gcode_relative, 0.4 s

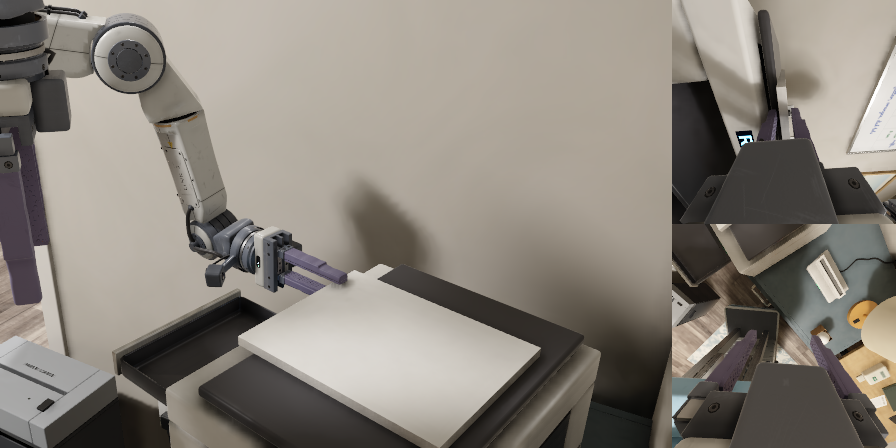R 524 -313 425, 0 0 -100, 0 -100 0, 80. L 850 -47 201, 54 -84 0, 0 0 100, 21. Camera 597 -822 673, 28 86 -42, 95 -30 2

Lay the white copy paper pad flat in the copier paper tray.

T1 G91 G1 X0.0 Y-0.1 Z0.0
T2 G91 G1 X-0.6 Y-0.5 Z0.1 A0.0 B-0.3 C0.0 S0.0
